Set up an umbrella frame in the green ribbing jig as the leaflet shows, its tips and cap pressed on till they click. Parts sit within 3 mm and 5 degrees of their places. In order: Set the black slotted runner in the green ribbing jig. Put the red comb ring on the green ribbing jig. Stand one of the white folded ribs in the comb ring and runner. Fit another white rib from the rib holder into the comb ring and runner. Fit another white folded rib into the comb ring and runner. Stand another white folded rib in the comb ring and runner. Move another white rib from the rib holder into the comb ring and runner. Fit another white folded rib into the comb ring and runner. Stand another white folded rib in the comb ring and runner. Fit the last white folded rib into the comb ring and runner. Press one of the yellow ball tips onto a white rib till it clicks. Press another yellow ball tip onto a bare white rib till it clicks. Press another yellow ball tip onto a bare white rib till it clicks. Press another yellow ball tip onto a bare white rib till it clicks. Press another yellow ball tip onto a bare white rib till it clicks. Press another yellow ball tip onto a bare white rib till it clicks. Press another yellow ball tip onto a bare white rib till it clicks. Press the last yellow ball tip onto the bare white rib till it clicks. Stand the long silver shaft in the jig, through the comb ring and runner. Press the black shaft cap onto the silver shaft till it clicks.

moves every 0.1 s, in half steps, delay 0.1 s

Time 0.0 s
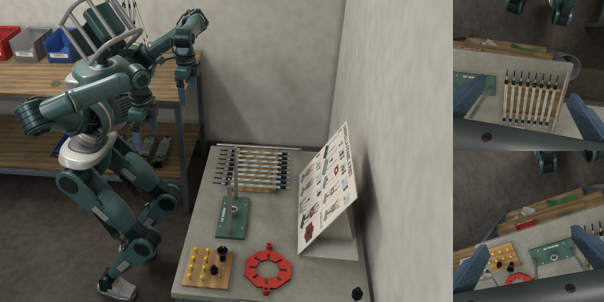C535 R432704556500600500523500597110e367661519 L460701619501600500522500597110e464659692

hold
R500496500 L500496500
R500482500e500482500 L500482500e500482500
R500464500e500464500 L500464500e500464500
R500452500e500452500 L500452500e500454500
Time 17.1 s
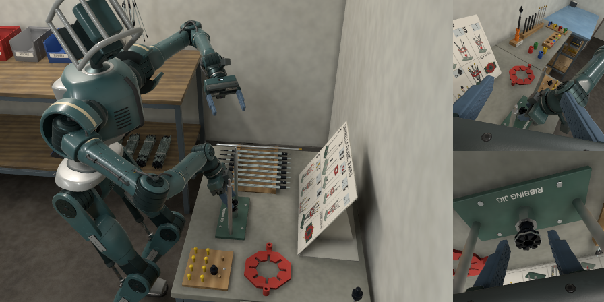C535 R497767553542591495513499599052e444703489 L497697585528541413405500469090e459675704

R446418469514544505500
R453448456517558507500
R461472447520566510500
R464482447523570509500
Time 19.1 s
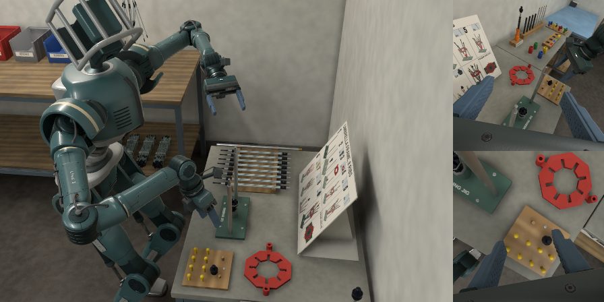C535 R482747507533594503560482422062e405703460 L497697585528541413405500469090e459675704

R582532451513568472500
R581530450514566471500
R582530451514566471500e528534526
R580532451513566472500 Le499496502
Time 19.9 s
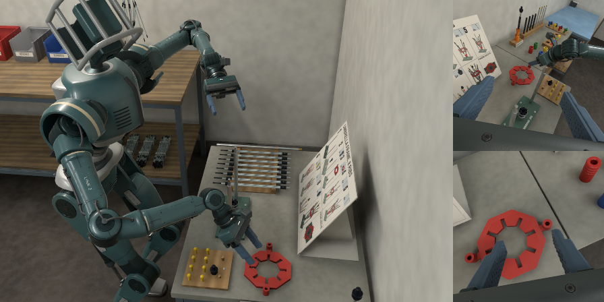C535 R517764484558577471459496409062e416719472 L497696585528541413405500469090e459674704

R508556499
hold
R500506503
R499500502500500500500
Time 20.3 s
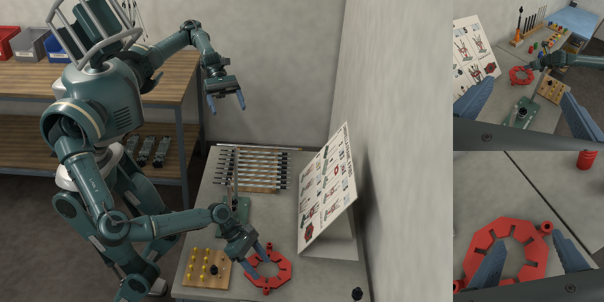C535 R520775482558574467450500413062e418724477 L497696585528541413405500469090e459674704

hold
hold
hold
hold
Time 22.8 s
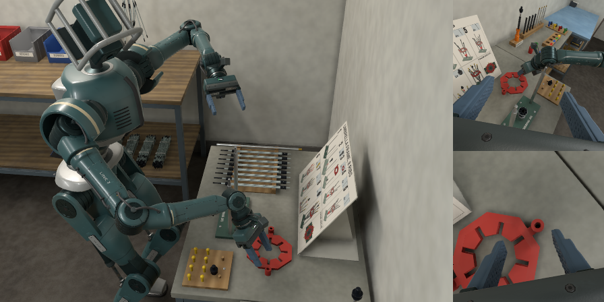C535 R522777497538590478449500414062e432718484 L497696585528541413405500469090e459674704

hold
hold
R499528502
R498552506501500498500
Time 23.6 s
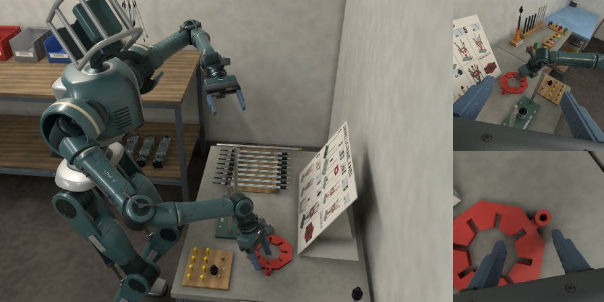C535 R522786498532593481449500414062e434721489 L497696585528541413405500469090e459674704

hold
hold
R500500500500500500460
R500500500500500500460
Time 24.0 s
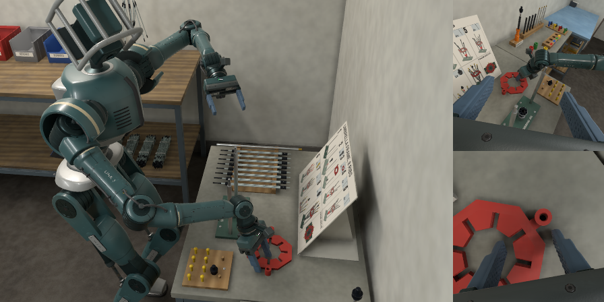C535 R522787498533593481449500414062e434721489 L497696585528541413405500469090e459674704

R500500500500500500460
R500500500500500500460
R500500500500500500460
hold
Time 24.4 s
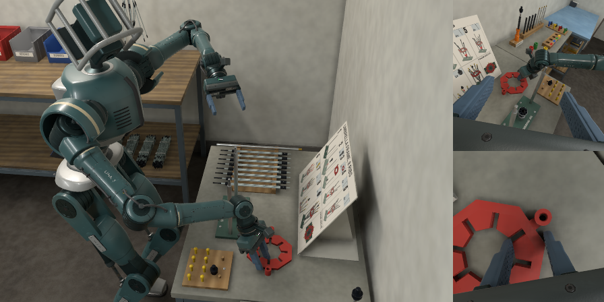C535 R522787498533593481449500414040e434721489 L497696585528541413405500469090e459674704

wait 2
R500472500
R500442500
R501406498
R500388500
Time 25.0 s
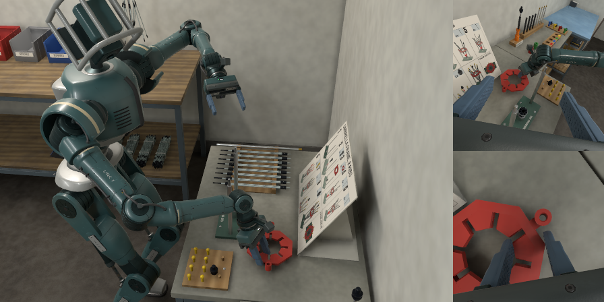C535 R522779498533593481449500414040e433719487 L497696585528541413405500469090e459674704

R501376498
R500378500
R501378498
R500378500499500502500
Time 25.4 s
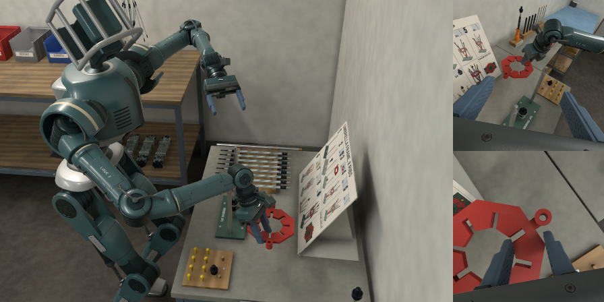C535 R522754498533593481449501414040e434710482 L497696585528541413405500469090e459674704

R499378502
R495382506
R482386519500498500500
R464402536
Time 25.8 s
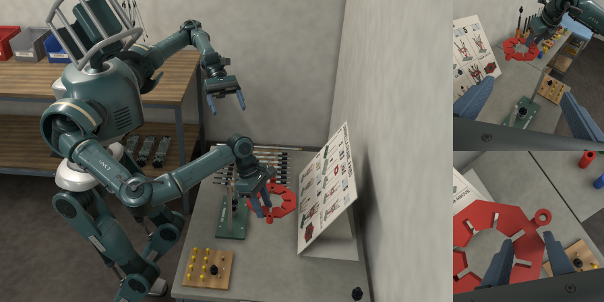C535 R521729499532593481450500414040e438699480 L497696585528541413405500469090e459674704

R444432561
R430462580e495474489
R428486593e497454488
R430494600e504440495
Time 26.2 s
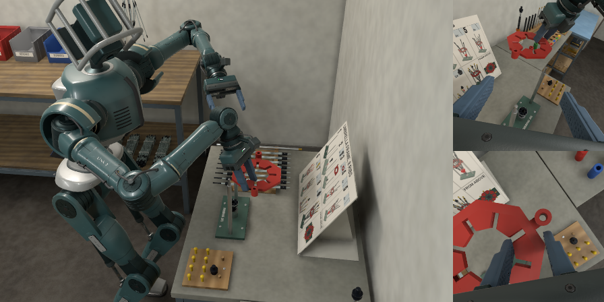C535 R511716511533593481451500413040e438693479 L497696585528541413405500469090e459674704

R435500604e513432509 Le500500500
R439506601e519436521
R453520585e520456524
R471530563
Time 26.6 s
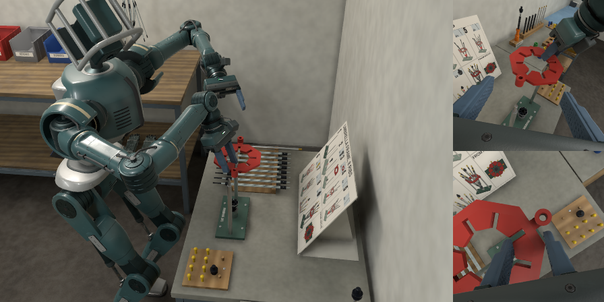C535 R496716534533593481450499413040e440679480 L497696585528541413405500469090e459675704

R487534538
R496530519
R500518507
hold
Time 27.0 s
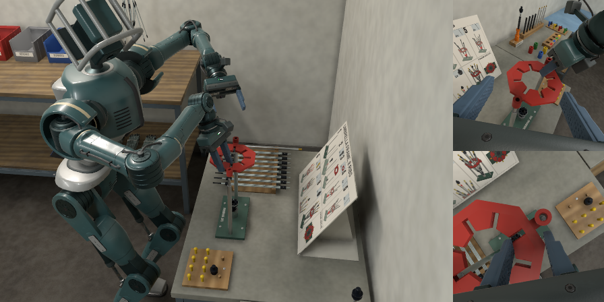C535 R494722541532593481450500413040e444679485 L497696585528541413405500469090e459675704

hold
hold
R500508497501500498500
R499516494502502497500
R499522494
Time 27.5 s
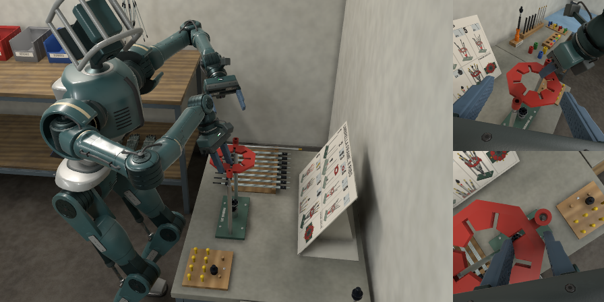C535 R494724541533593482450500413040e443680484 L497696585528541413405500469090e459675704

R500520497
R500514500
hold
hold
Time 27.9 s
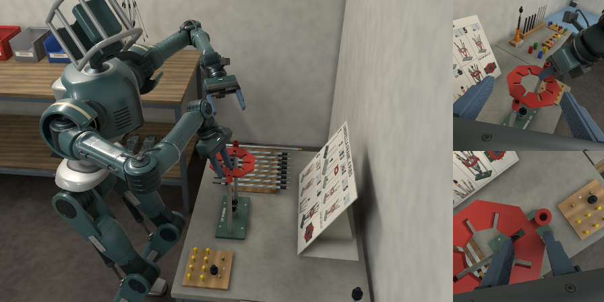C535 R493727540533593482449502414040e442682483 L497696585528541413405500469090e459675704

hold
R500508503
R500516503
R500522503
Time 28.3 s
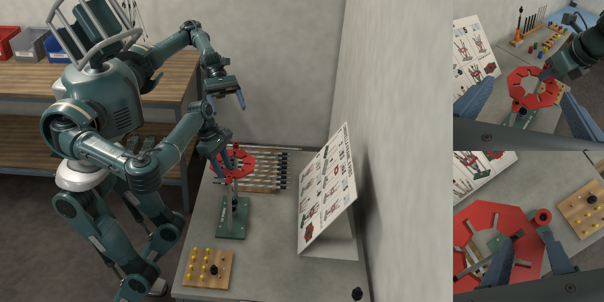C535 R493728540533593481450501414040e443682483 L497696585528541413405500469090e459675704

R500522503
hold
R500506503
hold
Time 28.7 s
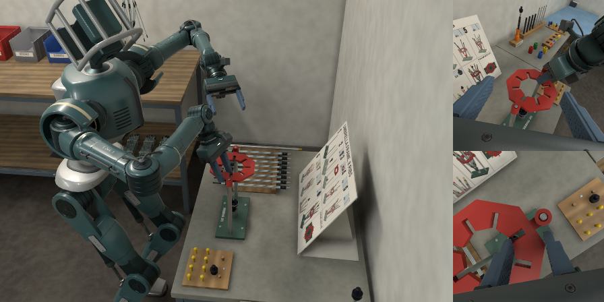C535 R493731540533592481449501414040e443684483 L497696585528541413405500469090e459675704

hold
R500504503502500501515 L519514511505490506460
R500496503 L541530522511476515460
R502452501 L563546536518464523460
R500402503500498500463 L573554543523456526460e519484484
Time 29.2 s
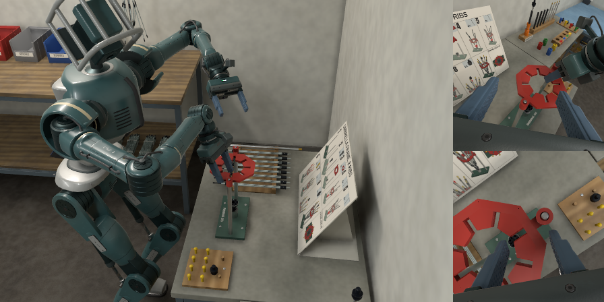C535 R493731540533593482450501414054e443684484 L501699587533546417408497462078e459675704

R499378512500490503500e503426510 L579560547524450528460
R498378520500482507500e501412516 L579566545524448528460
R497380528501478508500e495400521 L575580537526450529500
R498382530501478508500e493406527 L570590526526452529500
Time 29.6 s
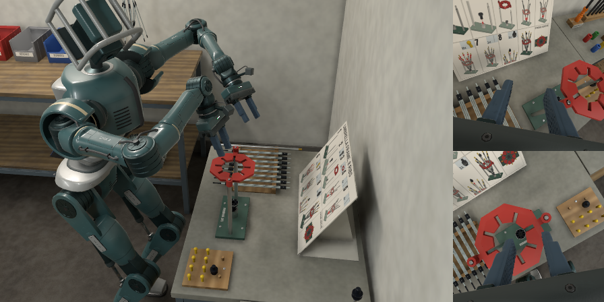C535 R493705543532594485458500409031e443670485 L518714597547568444431488429038e464671699

R498380530501476508500e489408532 L560604509524454528500
R497382532501476508500e486414537 L550612492521458525500
R497378532501476508500e480410542 L538620478519462521500
R496386529501478508500e474414546 L528620468516466519500
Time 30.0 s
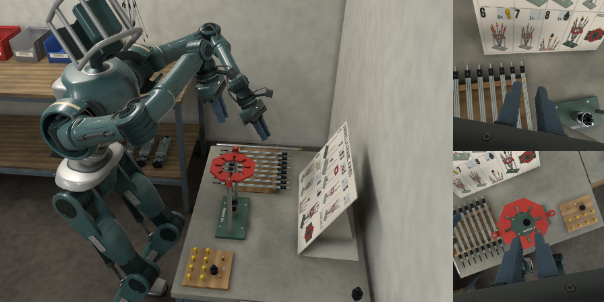C535 R492680550528596492474500403017e441651492 L531736598545584471459491409020e478671684

R497402525501482506500e480434542 L524620463514470518500
R499428519502486504500e484454535 L523616465515472516500
R500462510500492503500 L519598470512476514500
L512574477507482510500
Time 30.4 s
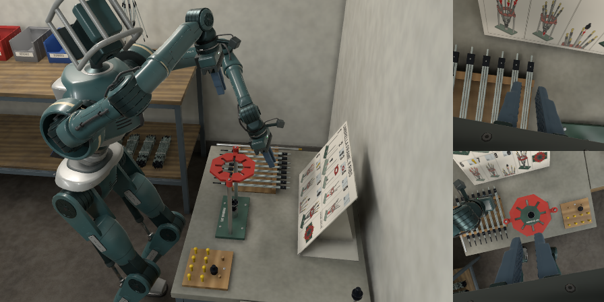C535 R492662555525597496486500401017e437636501 L536757592539591489479497402020e489679663

L505538486504490505500
R500500500 L502512494
hold
hold
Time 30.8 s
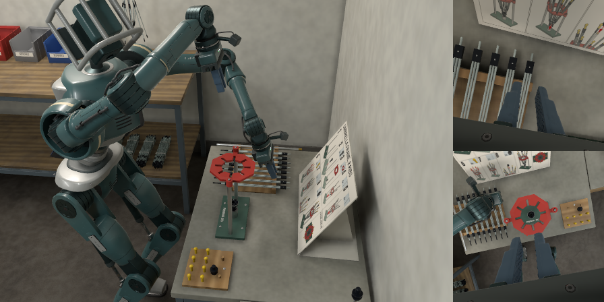C535 R492661555525597496487500401017e436635502 L538767589536593496488500401020e491684654

L490512503502500511500
L479526505504500525500
L466538505505500541500
L459546505506500546500
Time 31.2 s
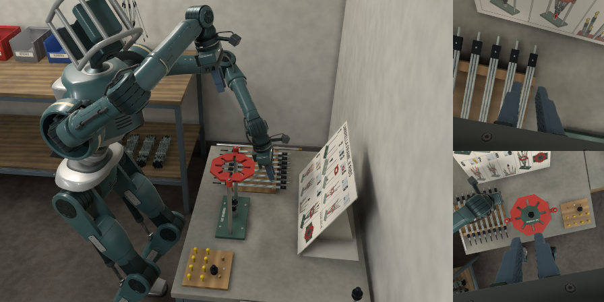C535 R492661555525597496487500401017e436635502 L535771590524597498488501401020e491686653

L466550503505500538500
L477550501502500524500
L489540502
L496526502500500503500
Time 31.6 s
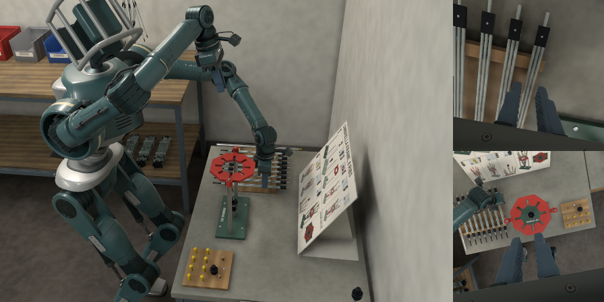C535 R492661555525597496487500401017e436635502 L529781590500600500487500401020e491693647

L502512501
L501504498
hold
hold
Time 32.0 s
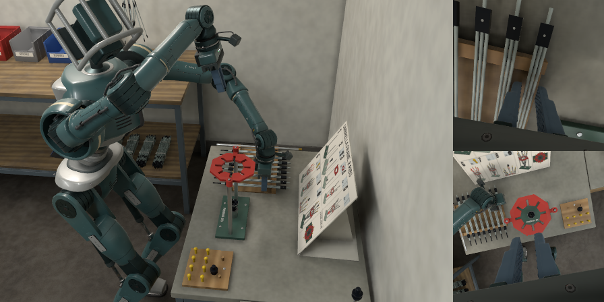C535 R492661555525597496487500401017e436635502 L529783590500600500488500401020e491696646

L500500500500500500479
hold
hold
hold
